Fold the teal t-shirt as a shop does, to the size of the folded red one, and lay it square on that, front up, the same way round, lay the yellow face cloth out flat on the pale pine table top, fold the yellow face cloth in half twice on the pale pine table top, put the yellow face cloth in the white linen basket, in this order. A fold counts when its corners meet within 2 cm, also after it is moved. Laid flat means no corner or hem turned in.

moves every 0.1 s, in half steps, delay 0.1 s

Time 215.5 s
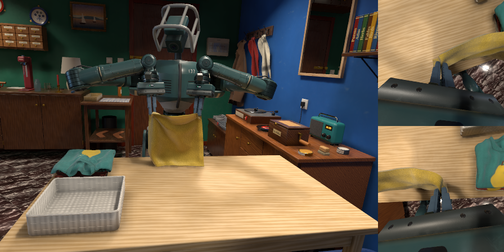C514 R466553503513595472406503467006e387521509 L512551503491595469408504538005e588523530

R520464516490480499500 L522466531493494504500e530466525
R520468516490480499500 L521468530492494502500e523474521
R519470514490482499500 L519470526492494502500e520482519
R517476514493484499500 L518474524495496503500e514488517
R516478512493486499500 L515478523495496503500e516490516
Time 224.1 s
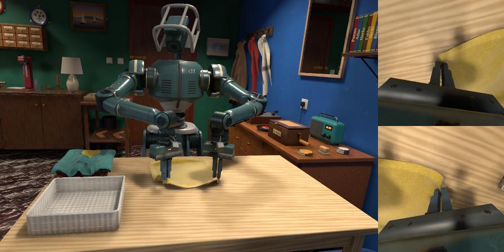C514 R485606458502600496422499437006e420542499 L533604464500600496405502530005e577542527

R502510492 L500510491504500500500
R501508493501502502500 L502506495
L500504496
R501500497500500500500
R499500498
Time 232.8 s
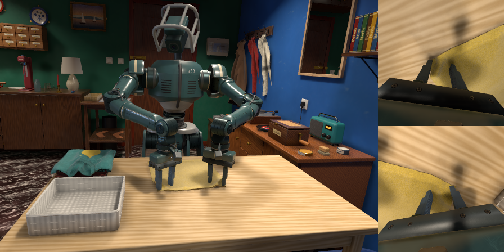C514 R485610453500600500429500430039e427542499 L533608462500600500408500539039e573543525

R505508504501500502494 L497508502502498499494
R506508506 L493510504
R503508505500500500493 L495508503500500500494
R506508506 L493508504
R503508505500502500494 L496508505501500502493
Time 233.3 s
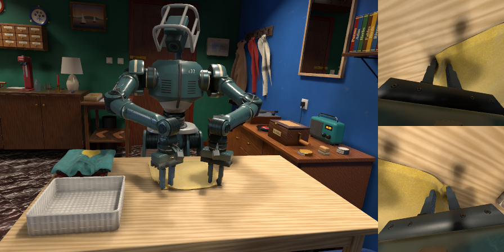C514 R486610454500600499429499430024e428542499 L531608463500600499408500539024e572543525

R506508506 L494508506503500501500
R505508504503500501493 L496510505502500499494
R506508506 L493508504
R503508505500500500496 L495508503502500499496
R506508506 L493510504
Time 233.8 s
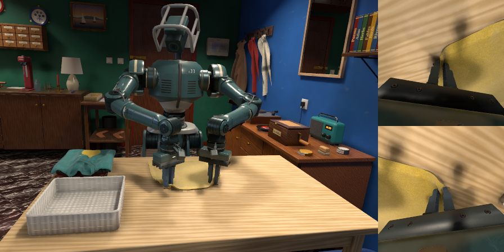C514 R488610455500600500428499430008e428542499 L529608463500600500408500539008e572543525

R503508505 L496508505
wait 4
L499510503
hold
hold
R501510502 L499508503
hold
R501508502
hold
hold
L500510500
hold
R501508502
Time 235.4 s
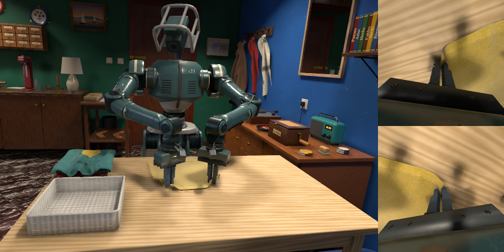C514 R488610456500600499428499430007e428542499 L529608464500600500408500539006e571543525

L499508503
hold
hold
hold
hold
L500510500
hold
hold
L501508502
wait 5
R501510502 L500510500
hold
R501508502
hold
L501508502
hold
hold
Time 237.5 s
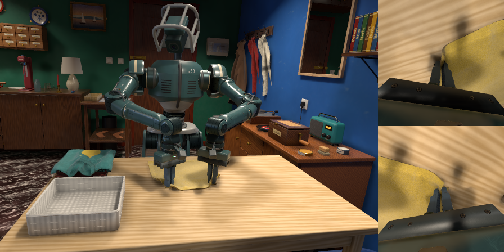C514 R488610456500600499428499430007e428542499 L529608464500600500408500539006e571543525

hold
hold
hold
hold
L500510500
hold
hold
L501508502
hold
hold
hold
hold
L500510500
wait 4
L501506502500500500500
R501506502500498500500
R501500502500496500500 L500502500497502499500
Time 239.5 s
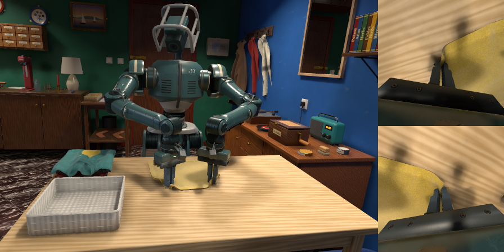C514 R488610456500600499429499430007e428542499 L529608464500600500408500539006e572543525

R499496503498496501500 L499496503497504499500
R499488503496494500500 L499488503497504499500
R499482503495492498500 L499482503496506497500
R499476503495492498500 L500476504494508497500
R498474505493490499500 L499474507494508497500
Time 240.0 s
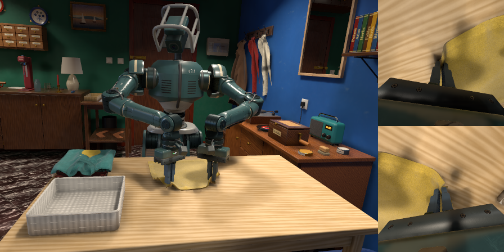C514 R488606456500600495433497426007e425541499 L528604465502600496410503544006e574541525

R497470511491488500500 L499472510492510498500
R494470515491488500500 L496470514492512498500
R495470516491488500495 L495470516491512496500
R495472519491486500500 L495470519491510496500
R494472522491486500500 L492472523494510497500
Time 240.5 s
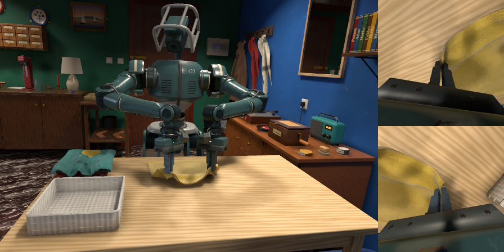C514 R487599460501599487441490420005e419537498 L527597468504599488415510551006e579538527

R493474524491488500500 L493474524494512497500
R492476527491488500500 L492478527491512496500
R493478529491486500500 L493480529491510496500
R491482530491486500500 L492482532491512496500
R490484531491486500500 L491484533492512498500
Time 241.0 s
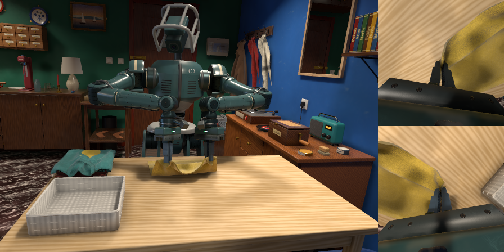C514 R485592467503598479452483414005e412534499 L525590475506598479421517559006e584535529

R491486533491486500500 L489486534492512498500
R492490534491486500500 L490488535493510495500
R490492535491486500500 L491492537493510495500
R490494535491488500500 L491494537492512498500
R490498535491488500500 L490498535492512498500
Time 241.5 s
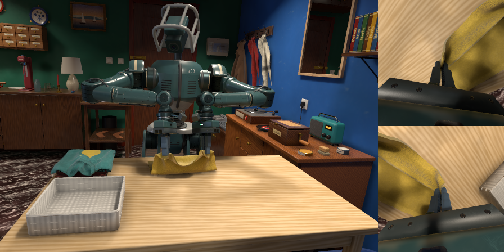C514 R482589476507595471463475410005e404532501 L522587485507595471428525565006e587533531

R490500535491486500500 L490500535491512496500
R490504535491486500500 L488504536491512496500
R490506535491486500500 L490506535493510495500
R491508533491486500500 L492508534494510497500
R491512533491486500500 L492510534492512498500
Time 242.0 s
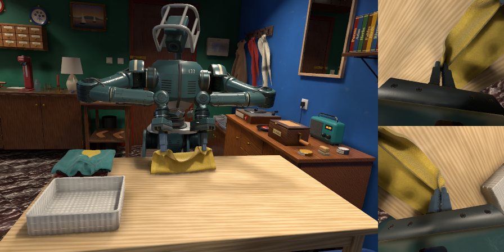C514 R479589487512592463475467409005e398533504 L519588496506592462438533571006e589534533

R490514531491486500500 L491514533491512496500
R491516530491486500500 L491516530491512496500
R491518525489486501500 L492518527491510496500
R493520524489486501500 L494520526493510495500
R495522524491488500500 L493522524494512497500
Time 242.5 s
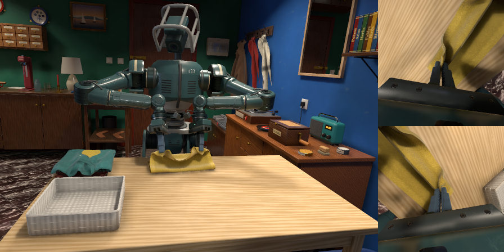C514 R477593494517589457486459410004e394535506 L517592503505589454446541573006e589536533

R495524519490488499500 L494522522492512498500
R495526516490486499500e489508509 L495524519491512496500
R494526515491486500500e495496503 L494526515491510496500
R497524511491488500500e499492498 L495526512492510498500
R498522508491488500500e500498500 L498524508494510497500
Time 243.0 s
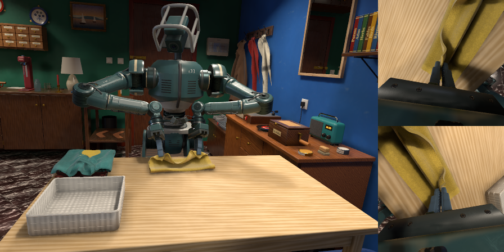C514 R476601500524584452497451413004e392537508 L515599509503584446456550575006e588541534

R498520505494490501500e500500500 L499520507494508497500
R497518504496492500500e500498500 L498516505495506498500
R498514501496494500500e502498499 L499514503497506499500
R500510500496496500500 L500512500497504499500
R500508500497496502500 L500508500497502499500
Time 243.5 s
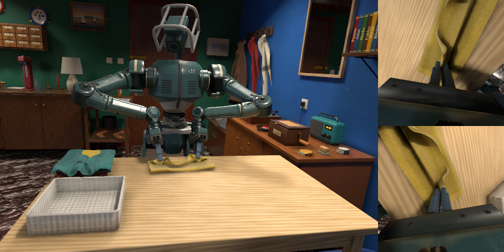C514 R476605501527582449503447415004e392537508 L515603510501582442462554575006e588543535

L500504500
hold
R500502500
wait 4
R499498498 L502498499499502498500
R499494498 L502494499
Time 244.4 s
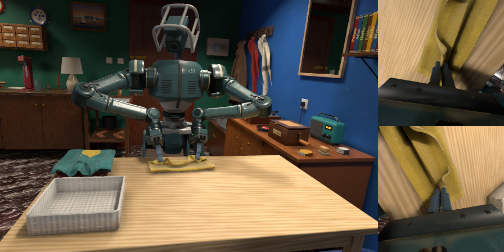C514 R476606501527582449504446416004e392538507 L515604509501581442462554575006e588544535

R500488496498500501500 L503490496501502497500
R501482493497500502500 L503484494500504496500e497476490
R503474489496500505500 L504476491499506494500e496462484
R504470486496500505500 L505472488499506494500e497460486
R505470484494498506500e516468487 L506470485500506491500e501466490
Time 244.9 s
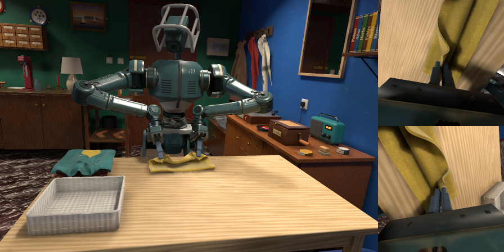C514 R476600498525581447505444417004e393534506 L516599507501581441468556576006e588537532

R505470481494498506500e521456484 L506470483500508491500
R505472476495498507500e520462487 L508472477498506492500
R506472474496498509500e515468489 L509474475497504490500e499460489
R507474471493496508500e517462490 L509474472499504489500e489446485
R509476470493496508500e521450488 L509476467499504489500e497450490
